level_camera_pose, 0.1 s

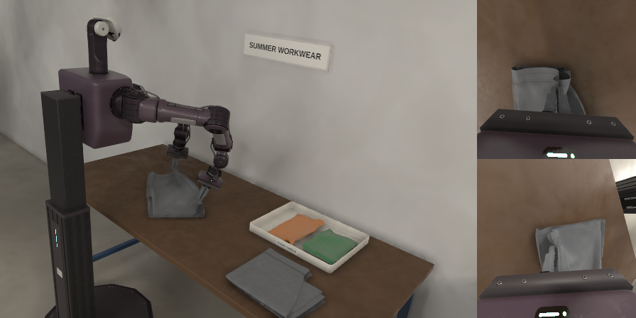R -111 869 1700, -41 91 -7, -90 -42 -16, 4. L -283 880 2064, -18 98 8, 98 17 11, 3. Base. Camera 1757, 3 36 93, 100 -8 0
R472717675459591493410458484004 L429720766482598508598517511003 B500500500

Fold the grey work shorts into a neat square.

R469711674458591493411458484000 L426715765483598509598516511000
